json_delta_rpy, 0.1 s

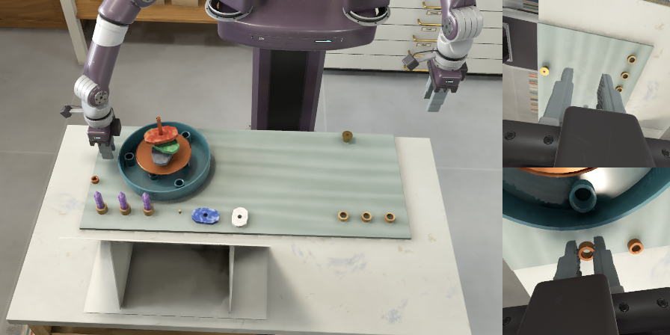R 391 -499 799, 1 -1 -100, 100 0 1, 19. L 395 307 1032, -1 0 -100, 100 1 -1, 31. Base. Camera 1348 -105 1972, -62 -1 -79, -3 100 2

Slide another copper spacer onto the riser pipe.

{"right": {"position": {"x": 0.6, "y": 3.7, "z": 24.3}, "grip": 0.00}}
